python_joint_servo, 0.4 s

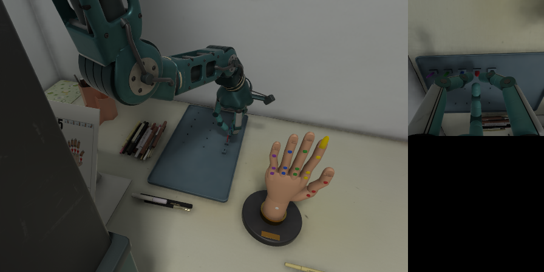R joints 21 2 77 -10 -40 -164, 419 -145 67, 0 0 -100, -85 52 0, 13, tips 0 -15 152, 13 7 152, -13 7 152. Torso joints 837. Base. Camera -163 -214 553, 72 19 -67, 28 -96 3
arm.servo_j([0.368, 0.038, 1.344, -0.182, -0.699, -2.862])
arm.gripper.move(0.013)
arm.move_thumb(0.000, -0.015, 0.152)
arm.move_index(0.013, 0.007, 0.152)
arm.move_middle(-0.013, 0.007, 0.152)
torso.move(0.837)
base.move(0.000, 0.000, 0.000)

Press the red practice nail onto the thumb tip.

arm.servo_j([0.372, 0.040, 1.327, -0.174, -0.683, -2.876])
arm.move_index(0.013, 0.008, 0.152)
arm.move_middle(-0.012, 0.007, 0.152)
